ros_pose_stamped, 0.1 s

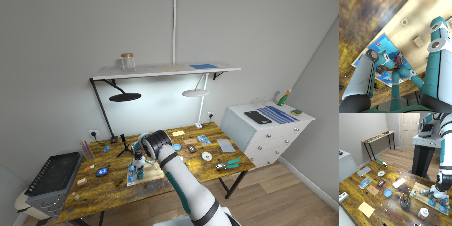R 581 315 33, -7 6 -100, -100 5 7, 16, tips 0 -16 132, 104 -34 137, 10 13 133, -10 13 133, -103 -33 138. Base. Camera 30 173 943, 82 -15 -56, -18 -98 0
pose: {position: {x: 0.5811, y: 0.3153, z: 0.0328}, orientation: {x: 0.689, y: -0.723, z: -0.044, w: 0.004}}
gripper: {position: 0.0165}
thumb: {thumb_x: 0.0000, thumb_y: -0.0160, thumb_z: 0.1322}
index: {index_x: 0.1036, index_y: -0.0336, index_z: 0.1368}
middle: {middle_x: 0.0096, middle_y: 0.0130, middle_z: 0.1326}
ring: {ring_x: -0.0098, ring_y: 0.0133, ring_z: 0.1327}
little: {little_x: -0.1028, little_y: -0.0334, little_z: 0.1378}
base: {forward: 0.0000, left: 0.0000, turn_left: 0.000}

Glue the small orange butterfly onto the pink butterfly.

pose: {position: {x: 0.5802, y: 0.3144, z: 0.0268}, orientation: {x: 0.691, y: -0.720, z: -0.060, w: 0.020}}
gripper: {position: 0.0138}
thumb: {thumb_x: 0.0000, thumb_y: -0.0147, thumb_z: 0.1313}
index: {index_x: 0.1033, index_y: -0.0336, index_z: 0.1367}
middle: {middle_x: 0.0093, middle_y: 0.0113, middle_z: 0.1316}
ring: {ring_x: -0.0087, ring_y: 0.0125, ring_z: 0.1317}
little: {little_x: -0.1071, little_y: -0.0348, little_z: 0.1338}
base: {forward: 0.0000, left: 0.0001, turn_left: 0.000}
